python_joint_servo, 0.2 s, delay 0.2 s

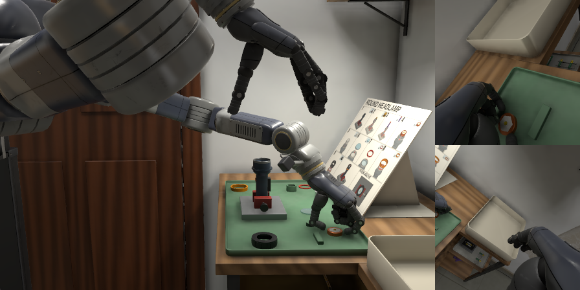R joints 42 103 -55 112 79 -106 67, 433 -131 316, 0 0 -100, 100 0 0, 96, tips 15 -12 123, 21 106 124, 4 106 125, -13 107 122, -28 104 102. L joints 37 70 -92 75 63 -47 13, 605 123 6, 0 0 -100, -87 50 0, 24, tips 17 -20 106, 17 -74 107, 6 -44 74, -10 -40 66, -22 -39 59. Torso joints 544. Base. Camera 357 -712 372, -1 98 -19, 100 1 -2
right.servo_j([0.725, 1.795, -0.953, 1.949, 1.387, -1.842, 1.164])
right.gripper.move(0.096)
right.move_thumb(0.015, -0.012, 0.123)
right.move_index(0.021, 0.106, 0.124)
right.move_middle(0.004, 0.106, 0.125)
right.move_ring(-0.013, 0.107, 0.122)
right.move_little(-0.028, 0.104, 0.102)
left.servo_j([0.650, 1.226, -1.607, 1.314, 1.106, -0.818, 0.228])
left.gripper.move(0.024)
left.move_thumb(0.017, -0.020, 0.106)
left.move_index(0.017, -0.074, 0.107)
left.move_middle(0.006, -0.044, 0.074)
left.move_ring(-0.010, -0.040, 0.066)
left.move_little(-0.022, -0.039, 0.059)
torso.move(0.544)
base.move(0.000, 0.000, 0.000)

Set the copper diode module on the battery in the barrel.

left.gripper.move(0.015)
left.move_thumb(0.018, -0.025, 0.106)
left.move_index(0.018, -0.065, 0.108)
left.move_ring(-0.010, -0.040, 0.065)
left.move_little(-0.021, -0.039, 0.059)
